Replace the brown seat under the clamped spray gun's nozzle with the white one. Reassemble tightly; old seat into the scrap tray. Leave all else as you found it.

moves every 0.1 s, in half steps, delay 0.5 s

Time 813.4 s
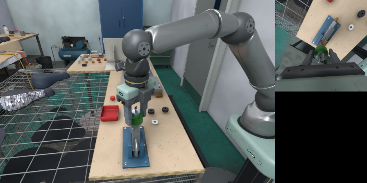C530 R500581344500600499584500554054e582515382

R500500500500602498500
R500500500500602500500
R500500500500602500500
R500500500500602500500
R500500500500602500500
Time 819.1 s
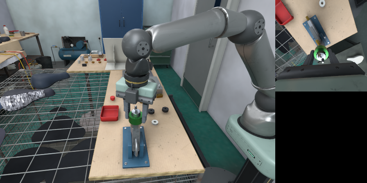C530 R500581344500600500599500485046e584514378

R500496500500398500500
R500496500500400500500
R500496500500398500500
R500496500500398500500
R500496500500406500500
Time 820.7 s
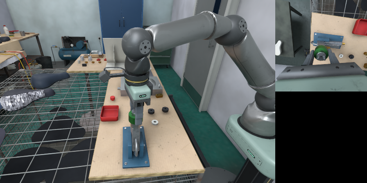C530 R500580344500600500471500596046e579518388

R497482577500526500500
R498504595500530500500e517486550
R495518597500530500500
R495528597500532500500
R496536593500532500500
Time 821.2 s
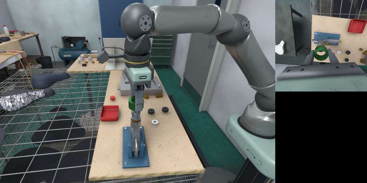C530 R500566348500600500477500597046e581516388

R497546589500532500500
R498552583500534500500
R498558573500534500500
R496566564502534500500
R497574556502534500500
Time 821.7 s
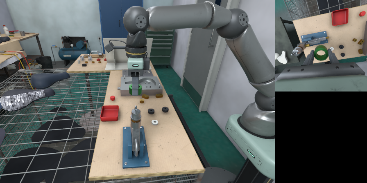C530 R499571374500600500507500600046e586513400

R499580549500534500500
R499586536500534500500
R499592526500534500500
R499596518500532500500
R498594510500528500500
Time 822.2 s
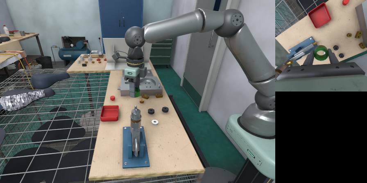C530 R498589394500600500539500592046e586514408

R501574504500516500500
R502550500
R500524500
hold
R500500500
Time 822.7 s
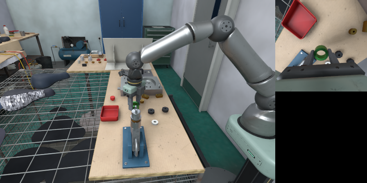C530 R498615401501600500566500575046e581521411

hold
hold
R500504500
R500510500502502502500
R500512500
R500508498500500500500
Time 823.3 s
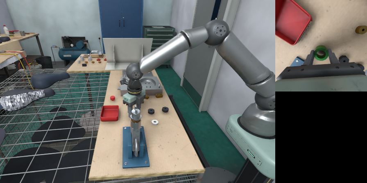C530 R498622401500600500567500574046e579523411

R500506500
R500502500
hold
hold
R500502500500500500510
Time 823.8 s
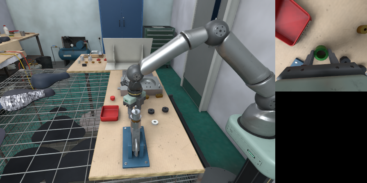C530 R498624401499600500568500574046e578523411

R500502500500500500509
hold
hold
hold
hold
R500476500
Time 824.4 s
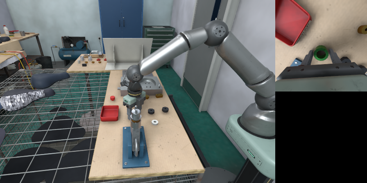C530 R498624401500600500567500574055e578524411

R500448500502498502500
R498420502504490511500
R496404501509482518500
R494396497510480522500
R494398491510478524488
R497404485510478524500
R499410473510478524500
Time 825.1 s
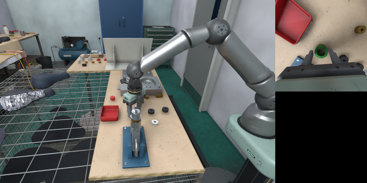C530 R498616401498600501566501575055e583519410

R499420461510476524500
R501430451509476526500
R503440442511478527500
R506450430511478527500
R506462418509478526500
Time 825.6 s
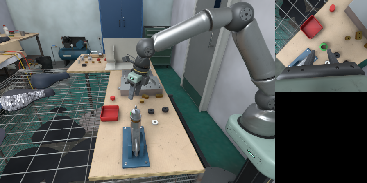C530 R497589399475596507549506587043e599505405

R508470408509480526500
R511482400510480524500
R512490396508480524500
R512494396508482524500
R512496398508482524500
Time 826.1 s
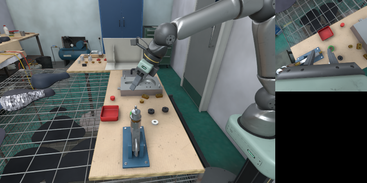C530 R498572382450586508527507596043e613496396

R510496418507486518500
R507498444504490513500
R503500472
hold
hold
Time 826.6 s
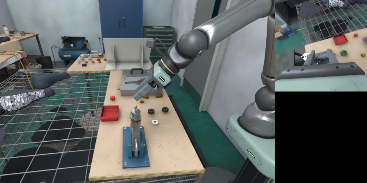C530 R501567354430571503507502600043e619494387

hold
hold
hold
R498500502
hold
